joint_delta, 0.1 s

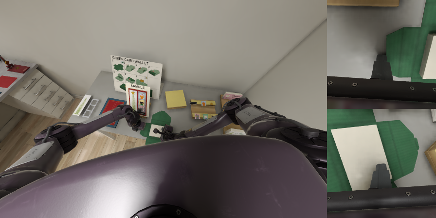R joints 43 30 -122 94 23 -58 -141, 358 -62 36, 59 10 -80, 72 -52 46, 0. L joints 45 25 -88 71 -56 -32 -83, 406 114 13, 0 1 -100, -48 -88 -1, 0. Torso joints 930. Base. Camera 118 -14 822, 46 -10 -88, -20 -98 0

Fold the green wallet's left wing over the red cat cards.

R495498504491492508505501 L480566477590625478461501 B500500500
